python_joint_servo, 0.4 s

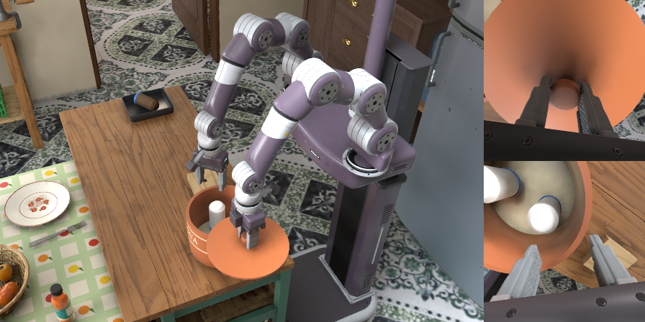R joints -21 30 29 89 1 32 158, 439 -39 190, 0 0 -100, 68 -74 -1, 62. L joints 5 25 26 98 -1 32 0, 441 226 216, -1 1 -100, -8 100 1, 35. Torso joints 814. Base. Camera 846 1042 1290, -32 -68 -66, -91 42 1
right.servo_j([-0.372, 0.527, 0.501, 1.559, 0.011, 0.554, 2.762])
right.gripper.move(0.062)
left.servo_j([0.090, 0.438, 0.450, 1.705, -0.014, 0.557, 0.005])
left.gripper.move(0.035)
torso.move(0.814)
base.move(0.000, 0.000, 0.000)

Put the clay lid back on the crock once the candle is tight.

right.servo_j([-0.144, 0.424, 0.529, 1.663, -0.010, 0.528, 2.784])
right.gripper.move(0.064)
left.servo_j([-0.172, 0.435, 0.450, 1.702, 0.000, 0.565, 0.002])
left.gripper.move(0.000)
